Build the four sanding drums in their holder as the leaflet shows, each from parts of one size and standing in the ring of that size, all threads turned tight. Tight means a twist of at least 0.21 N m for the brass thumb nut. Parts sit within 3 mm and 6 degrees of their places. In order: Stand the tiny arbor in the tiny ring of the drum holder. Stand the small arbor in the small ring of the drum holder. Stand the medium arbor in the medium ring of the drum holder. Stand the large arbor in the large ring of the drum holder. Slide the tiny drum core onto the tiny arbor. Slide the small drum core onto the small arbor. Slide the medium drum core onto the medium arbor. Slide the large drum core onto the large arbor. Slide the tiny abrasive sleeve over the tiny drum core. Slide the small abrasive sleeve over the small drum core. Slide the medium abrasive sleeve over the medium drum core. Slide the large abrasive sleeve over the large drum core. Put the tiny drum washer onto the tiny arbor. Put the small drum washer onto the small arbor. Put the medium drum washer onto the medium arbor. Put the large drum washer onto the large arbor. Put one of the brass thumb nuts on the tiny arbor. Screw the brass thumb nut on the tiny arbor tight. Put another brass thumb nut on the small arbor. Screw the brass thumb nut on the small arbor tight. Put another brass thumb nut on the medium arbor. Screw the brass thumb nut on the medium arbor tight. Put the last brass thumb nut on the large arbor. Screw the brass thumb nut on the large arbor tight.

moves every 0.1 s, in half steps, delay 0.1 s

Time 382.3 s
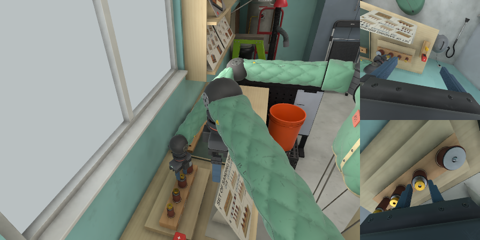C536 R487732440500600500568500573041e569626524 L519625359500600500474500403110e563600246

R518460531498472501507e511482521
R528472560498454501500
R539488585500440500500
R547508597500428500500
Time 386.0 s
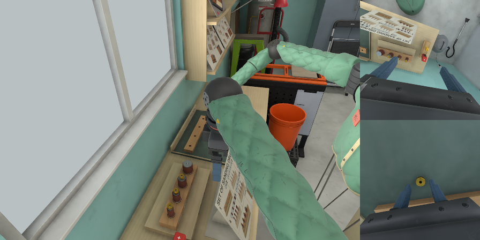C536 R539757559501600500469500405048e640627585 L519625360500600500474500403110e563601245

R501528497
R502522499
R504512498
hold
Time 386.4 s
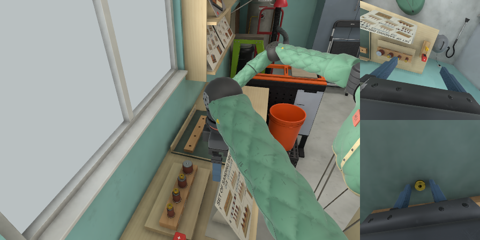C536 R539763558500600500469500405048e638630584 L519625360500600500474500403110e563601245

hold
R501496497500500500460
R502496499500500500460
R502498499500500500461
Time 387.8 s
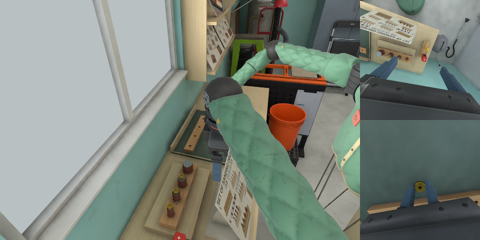C536 R536755551500600500469500405027e635627584 L519625360500600500474500403110e563601245

R458458403
R458460403e429490463
R458462403e425490458
R457462405e426496456
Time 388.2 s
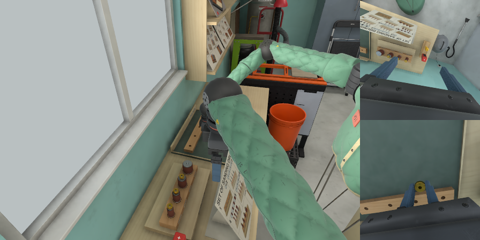C536 R526747530500600500468500405027e623624578 L519625360500600500474500403110e563601245

R458462403e427500453
R459462405e426496449
R457464405e427498447
R458464407e430498445
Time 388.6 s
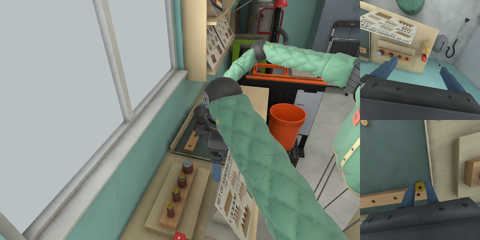C536 R516739509500600500468500405027e609621569 L519625360500600500474500403110e564600245

R458460407
R459464406
R459468406
R459468411e435500435
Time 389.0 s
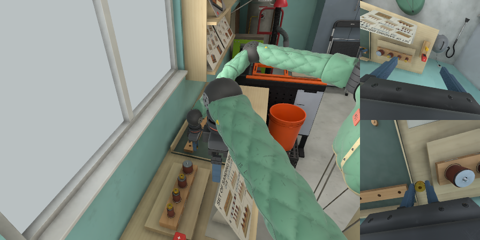C536 R506732488500600500469500405027e596619558 L519625359500600500474500403110e564600245

R463474416e438500433
R468484427
R473494444
R486506463
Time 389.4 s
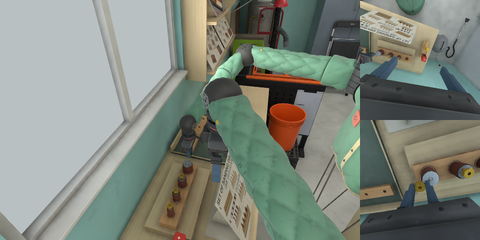C536 R498727471500600500469500405027e584618546 L519625359500600500474500403110e563600245

R495512483
R499508494
hold
hold
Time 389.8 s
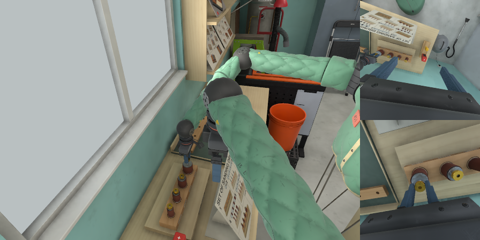C536 R495729463500600500469500405027e581620541 L519625360500600500474500403110e563600246

hold
hold
hold
R503496503
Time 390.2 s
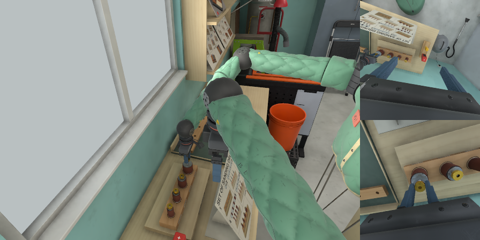C536 R495729463500600500469500405027e580620541 L519625359500600500474500403110e563600245

R504496505
hold
hold
hold
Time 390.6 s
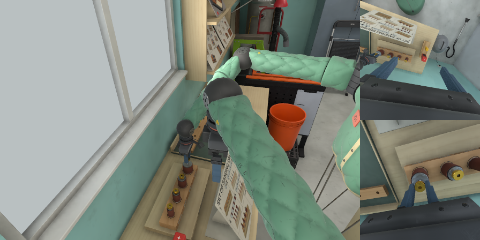C536 R495729464500600500469500405027e581620542 L519625359500600500474500403110e563600245

hold
R503498501
R501502502
R501506502
R502508504
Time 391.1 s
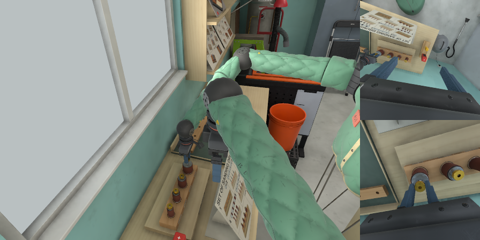C536 R495729464500600500469500405027e581620542 L519625359500600500474500403110e563600245

R503508503
R503508501
R503508501
R504508500
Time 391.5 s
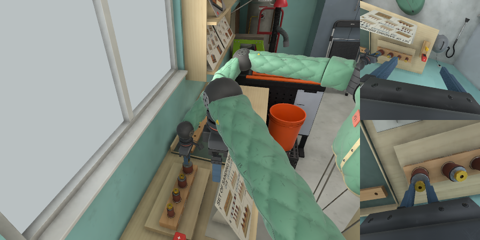C536 R494732464500600500469500405027e580621541 L519625359500600500474500403110e563600245

R504508500
hold
R503496501
hold
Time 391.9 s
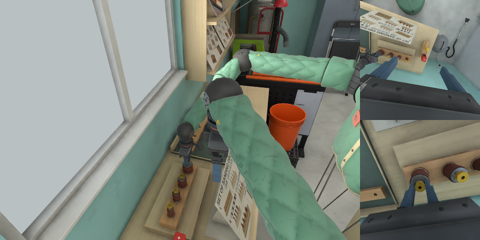C536 R495733464500600500469500405027e580622541 L519625359500600500474500403110e563600245

hold
hold
hold
hold
R503496501500544500500
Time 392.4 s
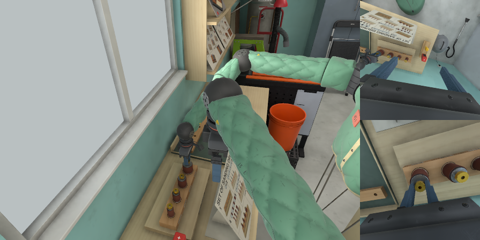C536 R495733464500600500469500405027e580622541 L519625359500600500474500403110e563600245

R503496501500590500500
R503498501500604500500
R503498501500604500500e489506485
R503498501501604502500
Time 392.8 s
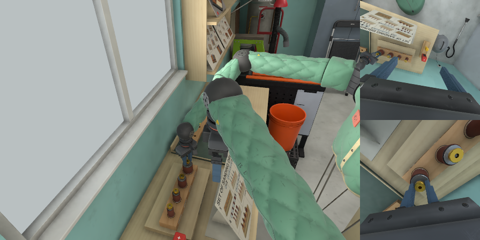C536 R495733464500600500419500442027e580623541 L519625359500600500474500403110e563600245

R503498501501606502500
R503498501500604500500
R503498501500606500500e489510485
R503498501500604500500
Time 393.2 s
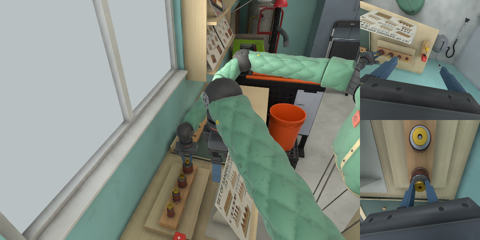C536 R494733464500600501400500509027e580622541 L519625359500600500474500403110e563601245

R503498501500606500500
R503498503501606502500e489506485
R502498504500608500500
R502498504500604500500
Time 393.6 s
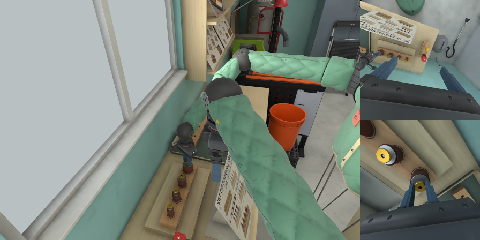C536 R494733464500600500445500584027e580621540 L519624359500600500474500403110e563600245

R503498503501608502500
R503498503501606502500e490508487
R503498503500608500500
R503498503500604500500
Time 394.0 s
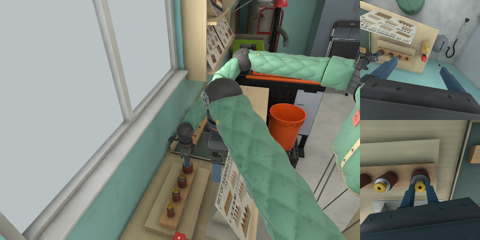C536 R494733464500600500523500597027e580621540 L519625359500600500474500403110e563600245

R503498503500606500500e489502485
R503498503500606500500
R503498503502608499500
R503498503500606500500
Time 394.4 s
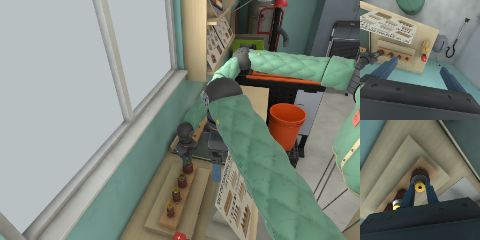C536 R494733464500600500586500551027e580620540 L519625359500600500474500403110e563600245

R503498503500606500500
R503498503500606500500e488504483 Le491506508
R503498503500602500500
R503498501500570500500
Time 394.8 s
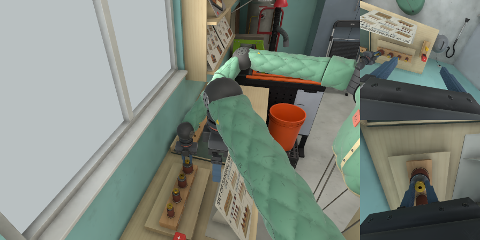C536 R495733464500600499599500483027e579619540 L519625359500600500474500403110e563600245

R503498501500528500500
R503498503500506500500
hold
R503496501
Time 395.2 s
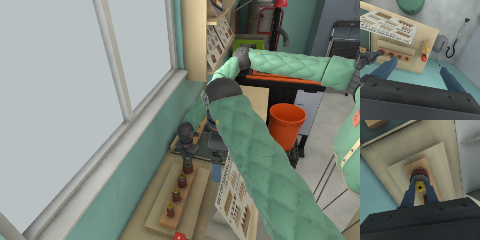C536 R495733464500600500588500453027e579619540 L519625359500600500474500403110e563600246

hold
hold
hold
R503496501500500500511
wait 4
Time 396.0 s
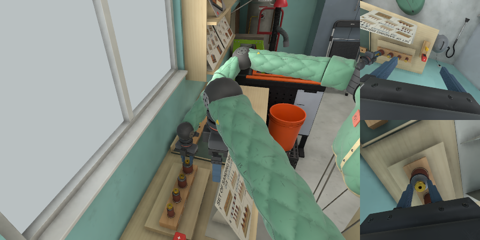C536 R494733464500600500588500453038e579619540 L519625359500600500474500403110e563600245

R503498501500472500500
R503498503500428500500
R503498503500402500500
R503498501500396500500e493516490
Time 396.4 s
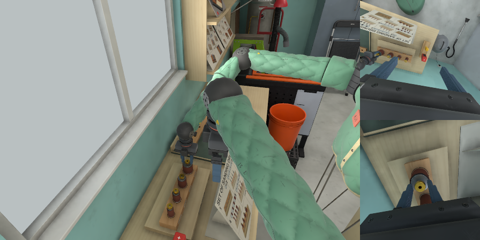C536 R494733464500600500597500477038e579619540 L519625359500600500474500403110e563600245

R503498501500392500500
R503498501500394500500
R503498501500394500500e493514490
R503498501500396500500
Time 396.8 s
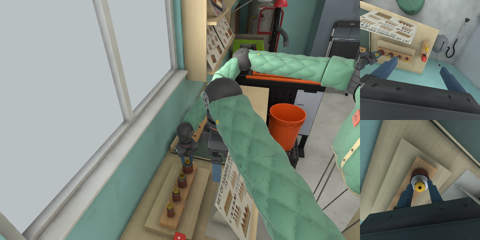C536 R495733464501600500584499554038e580621540 L519625359500600500474500403110e563600245

R503496501500394500500
R503496501500392500500e493514490
R503498501498394501500
R503498501498394501500e493510490
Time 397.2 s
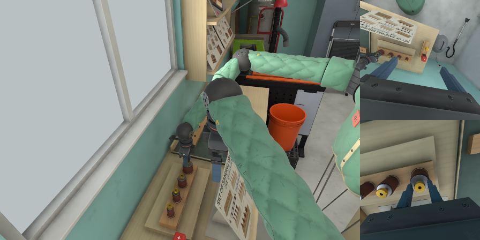C536 R494733464501600501520499598038e580621540 L519625359500600500474500403110e563601245

R503498503500394500500
R503496501500394500500
R503498501500396500500
R503496501500396500500e493510490
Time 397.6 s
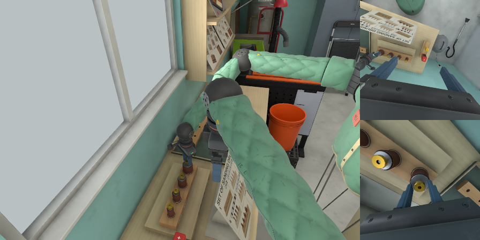C536 R495733464501600500442500582038e580622540 L519625359500600500474500403110e563600245

R503498501500394500500
R503498501500394500500
R503496503500394500500
R503496503498394501500e494510492
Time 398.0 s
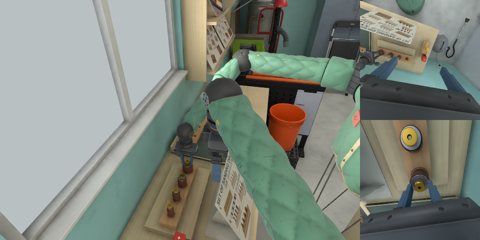C536 R494733464500600501401500516038e580622541 L519625359500600500474500403110e563600245

R503498501498394501500
R503498501500396500500
R504498500500396500500
R503496501500396500500e493510490
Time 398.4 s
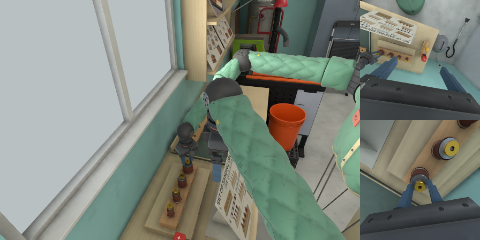C536 R494733464500600500421500439038e580623541 L519625359500600500474500403110e563600245

R503496501500392500500
R503496501500392500500
R503498503500394500500e493510490
R503496501500396500500
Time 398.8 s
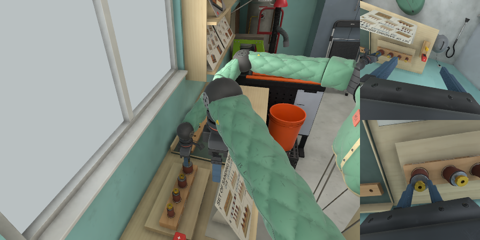C536 R494733464500600500489500401038e581623541 L519625359500600500474500403110e563600245

R503496501500400500463
R503500501500438500500
R503498501500478500500
hold
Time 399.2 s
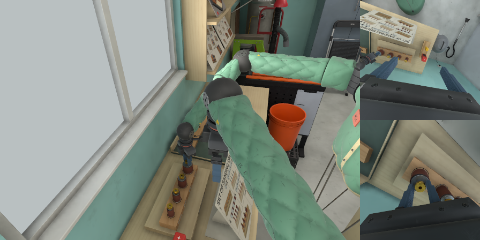C536 R495733464500600500552499414027e581624541 L519625359500600500474500403110e563600245

R503496501500508500500
R503496501501546502500
R503496503501586502500e490506487
R502496504498602501500
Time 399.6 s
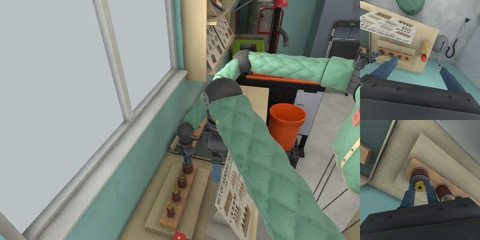C536 R495733464500600500540500408027e581624541 L519625359500600500474500403110e563600245

R502496504500606500500
R502496504500606500500e489506485
R503496501501604502500
R503496501501606502500
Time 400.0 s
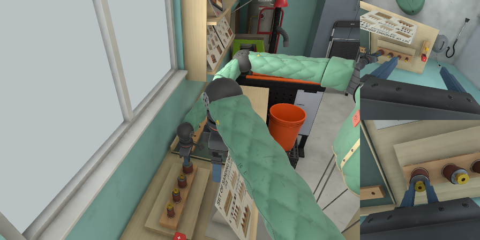C536 R494733464500600500464500407027e580623541 L519625359500600500474500403110e563600245

R502496504500606500500
R502496504500606500500e490510487
R503496503501606502500
R503496503501606502500e490508487
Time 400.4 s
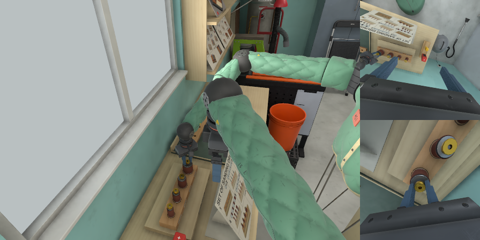C536 R494734464500600500407500462027e580623541 L519625359500600500474500403110e563600245

R502496504500606500500
R502496504500606500500e489508485
R503496503500608500500
R503496503500608500500
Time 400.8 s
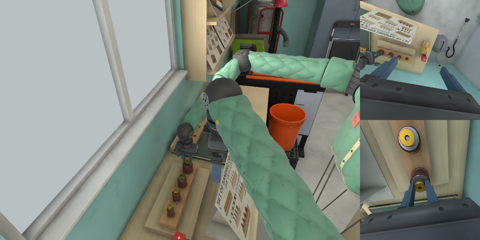C536 R494734464500600500408500540027e580622541 L519625359500600500474500403110e563601246

R503496503502606499500e488504483
R503496503502604499500
R503496501500606500500
R503496503501606502500
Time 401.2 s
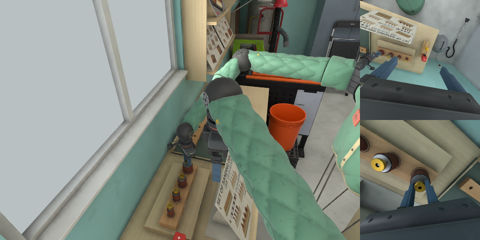C536 R494734464501600500466500594027e580621540 L519625359500600500474500403110e563600245

R503496503502606499500e489508485
R503496503502608499500
R503496501502606499500
R503496501500604500500e489504485
